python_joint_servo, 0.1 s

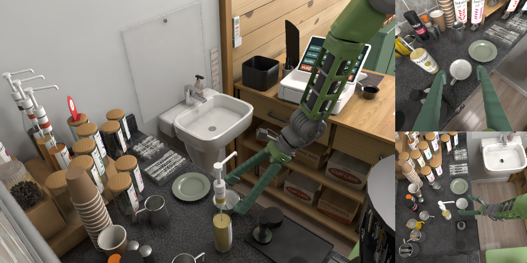R joints -31 51 116 151 31 9, 601 414 69, 40 53 -74, 79 -61 0, 107. Torso joints 180. Camera 173 934 844, 59 -53 -61, -72 -69 -9
arm.servo_j([-0.546, 0.897, 2.032, 2.644, 0.538, 0.156])
arm.gripper.move(0.107)
torso.move(0.180)

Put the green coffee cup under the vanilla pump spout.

arm.servo_j([-0.557, 0.946, 1.978, 2.659, 0.534, 0.152])
